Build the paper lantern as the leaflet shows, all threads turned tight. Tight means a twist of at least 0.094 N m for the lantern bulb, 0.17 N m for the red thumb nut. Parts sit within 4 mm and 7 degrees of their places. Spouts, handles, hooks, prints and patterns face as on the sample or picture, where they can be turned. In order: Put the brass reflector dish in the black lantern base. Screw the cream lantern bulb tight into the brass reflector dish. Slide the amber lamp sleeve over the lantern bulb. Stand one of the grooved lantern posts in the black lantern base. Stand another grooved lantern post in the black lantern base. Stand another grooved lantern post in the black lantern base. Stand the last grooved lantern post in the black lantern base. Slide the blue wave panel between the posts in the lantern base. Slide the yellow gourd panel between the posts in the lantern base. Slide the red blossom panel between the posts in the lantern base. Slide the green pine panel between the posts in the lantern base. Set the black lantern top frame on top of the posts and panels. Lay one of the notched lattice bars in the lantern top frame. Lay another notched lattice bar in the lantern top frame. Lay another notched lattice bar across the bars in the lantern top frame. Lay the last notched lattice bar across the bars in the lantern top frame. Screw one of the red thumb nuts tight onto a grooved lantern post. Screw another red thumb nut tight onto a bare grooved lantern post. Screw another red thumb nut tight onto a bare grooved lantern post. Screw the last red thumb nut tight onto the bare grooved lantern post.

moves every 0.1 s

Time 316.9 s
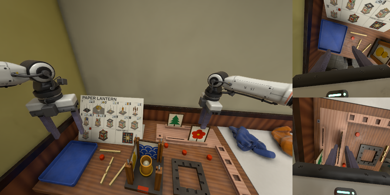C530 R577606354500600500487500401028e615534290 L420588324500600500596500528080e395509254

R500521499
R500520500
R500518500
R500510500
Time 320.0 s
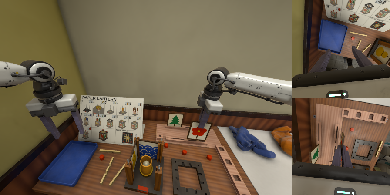C530 R568597345500600501487501401005e617533287 L420588324500600500596500528080e394509254

R472472468
R471472469499501501500
R470472469
R468474470499501500500
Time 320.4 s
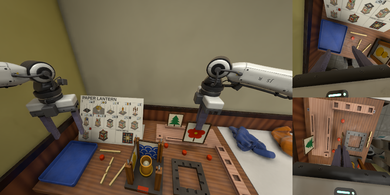C530 R556585331500600501486501401005e617528287 L420588324500600500596500528080e394509254

R465476472
R462478475499501500500e481481513
R460479477
R457482479
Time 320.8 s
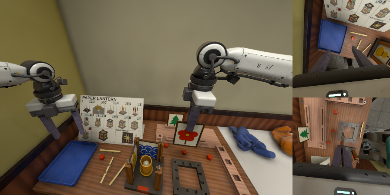C530 R539574319501600501484501401005e608520293 L420588324500600500596500528080e395509254

R455485482499501501500
R453488486
R451490488500501500500e459482516
R451492489500501500500e457482513
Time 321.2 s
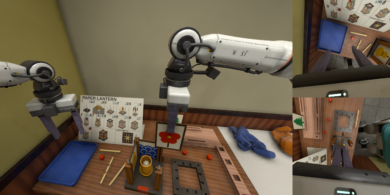C530 R518569312501600500483500401005e591512301 L420588324500600500596500528080e394509254

R452492490e458485510
R459494491500501501500e464490507
R469495493e472493504
R484497496e486496501
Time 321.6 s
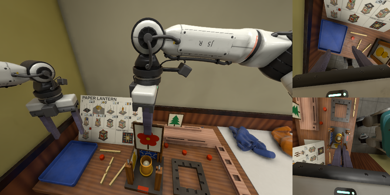C530 R500566308501600500481500402005e574507304 L420588324500600500596500528080e395509254

R495499499
hold
hold
R499502491
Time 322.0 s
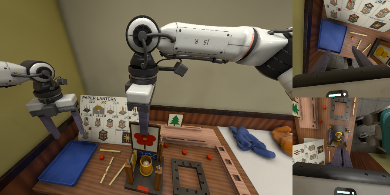C530 R499566308500600500482500402005e573506304 L420588324500600500596500528080e394509254

R497505481
R496509479
R497513483
R498516491
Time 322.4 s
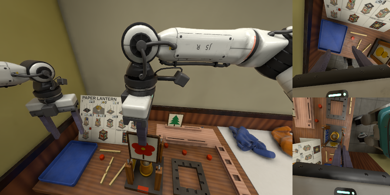C530 R498569300501600500482500402005e572506305 L420588324500600500596500528080e395509254

R499517497
R500514500
R500510501
R500508500
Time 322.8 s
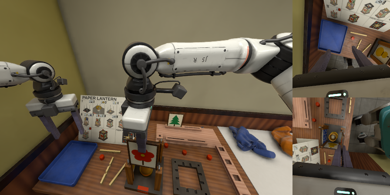C530 R497576299501600500482500402005e572509306 L420588324500600500596500528080e395509254

R500507500
R500504500
hold
hold
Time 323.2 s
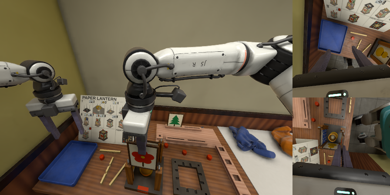C530 R497578299501600500482500402005e572510306 L420588324500600500596500528080e395509254

R500513500
R500527500
R500534500
R500535500e499513505
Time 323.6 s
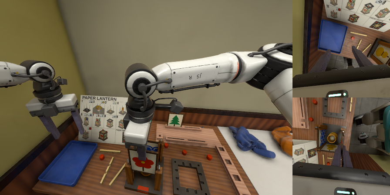C530 R497587299501600500482500402005e571514308 L420588324500600500596500528080e395509254

R500536500e498513505
R500535500e496514505
R500532500
R500526500
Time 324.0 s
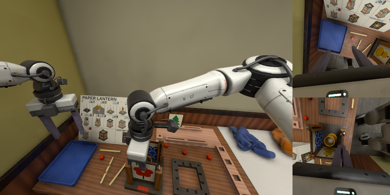C530 R497603299501600500482500402005e570521310 L420588324500600500596500528080e395509254

R500518500
R500511500
R500508500
R500508500
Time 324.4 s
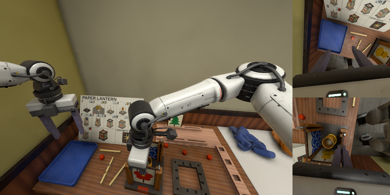C530 R497609299501600500482500402005e569524311 L420588324500600500596500528080e395509254

hold
hold
R500501500500500500515
hold
hold
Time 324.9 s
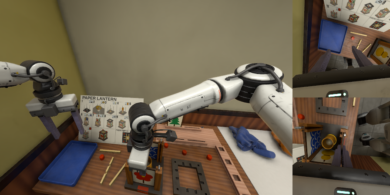C530 R497610299500600500482500402011e569524311 L420588324500600500596500528080e394509254

hold
hold
hold
hold
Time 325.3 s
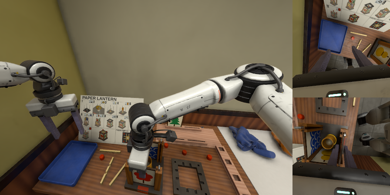C530 R497611299500600500482500402020e569525311 L420588324500600500596500528080e395509254

hold
hold
hold
R500486500
R501472502
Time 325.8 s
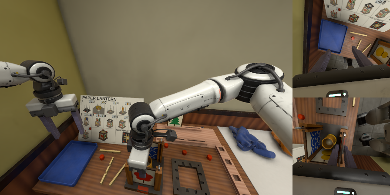C530 R497608299500600500482500402020e569523311 L420588324500600500596500528080e395509254

R503466512
R507467525500499500508
R510476537
R512485545
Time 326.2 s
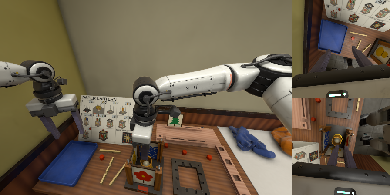C530 R500595309500600500483500402020e575519309 L420588324500600500596500528080e394509254

R513490549
R513492549500499500500e505500499
R515493548
R517494548501499500500
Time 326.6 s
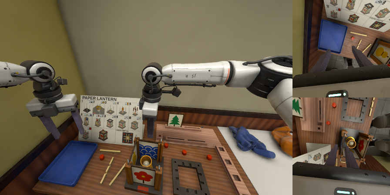C530 R506591331500600499484499401028e578520309 L420588324500600500596500528080e395509254

R520497547
R523499545501499500500
R526502543
R529505542501499499500
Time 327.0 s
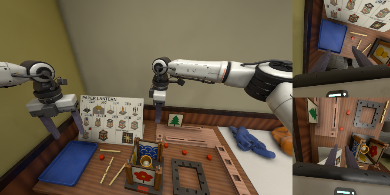C530 R516590351500600499485499401028e578523309 L420588324500600500596500528080e394509254

R532508540501499499500
R533510537501499500500
R535513535
R536513534
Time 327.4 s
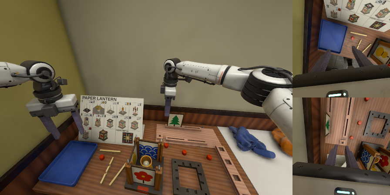C530 R531595368500600499486499401028e578528310 L420588324500600500596500528080e394509254

R536514533501499500500
R535514532
R530512528501499499500
R523509522
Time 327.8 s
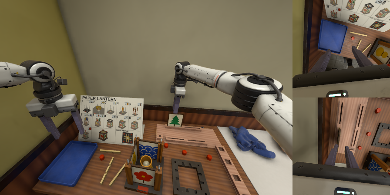C530 R546601382499600499487499401028e573533312 L420588324500600500596500528080e394509254

R512504512
hold
R500500501
R500500501
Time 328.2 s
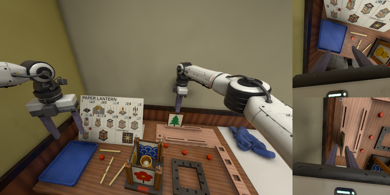C530 R550602385500600500488500401028e570534313 L420588324500600500596500528080e394509254

hold
R499501500
R500508500
R500517500
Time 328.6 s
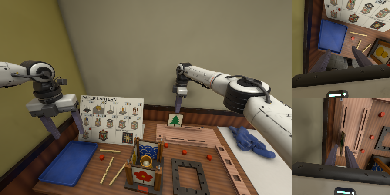C530 R550603385500600500488500401028e570535313 L420588324500600500596500528080e395509254

R500521500
R500521500
R500520500
R500518500
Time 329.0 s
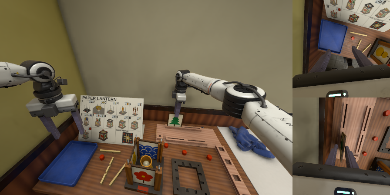C530 R550612385500600500487500401028e570540313 L420588324500600500596500528080e394509254

R500511500
hold
hold
R500500500500500500495
hold
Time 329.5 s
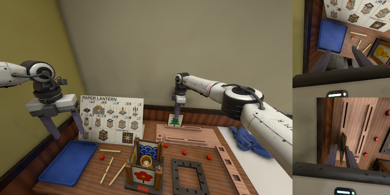C530 R550615385500600500487500401028e570541313 L420588324500600500596500528080e394509254

hold
R499500500500500500495
hold
R500500500500500500495
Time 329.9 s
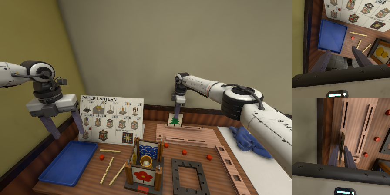C530 R549615385500600500488500401019e569541313 L420588324500600500596500528080e394509254

hold
R500500500500500500496
hold
R500500500500500500497
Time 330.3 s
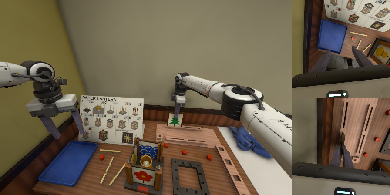C530 R549615385500600500488500401009e569541313 L420588324500600500596500528080e394509254

hold
R500500500500500500497
hold
hold
R500500500500500500505
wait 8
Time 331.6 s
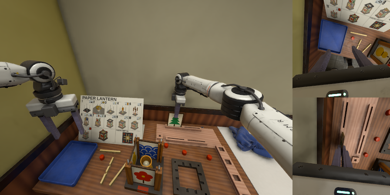C530 R549615385500600500488500401005e569541313 L420588324500600500596500528080e394509254

R500489500
R500478499500499500500
R497474491500495500500
R494475482500490500500
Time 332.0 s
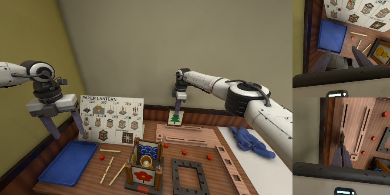C530 R549608383500600500491500400005e573537312 L420588324500600500596500528080e395509254

R492476471500484500500e535479490
R488477461499479501500
R486478457499476501500
R486478457499475500500
